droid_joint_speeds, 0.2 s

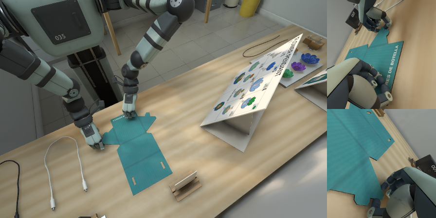R joints 110 -10 26 115 36 38 26, 443 -77 -3, 1 0 -100, 100 -1 1, 11, tips 14 22 90, 15 54 91, 5 36 62, -9 34 55. L joints 96 33 41 129 13 47 -62, 369 81 0, 0 -1 -100, -81 58 0, 0, tips 15 -32 90, 16 -47 91, 5 -36 62, -9 -34 55. Torso joints 742. Base. Camera 805 54 608, -52 24 -82, 47 88 -5

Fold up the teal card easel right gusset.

[0.00, 0.00, 0.00, 0.00, 0.00, 0.00, 0.00, 1.00, 0.005, 0.029, -0.008, 0.006, -0.022, -0.007, 0.000, -0.001, -0.012, 0.000, 0.000, -0.009, 0.00, 0.00, 0.00, 0.00, 0.00, 0.00, 0.00, 0.94, 0.000, 0.000, 0.000, -0.005, -0.005, 0.000, 0.000, 0.000, 0.000, 0.000, 0.000, 0.000, 0.000, 0.000, 0.000, 0.00]
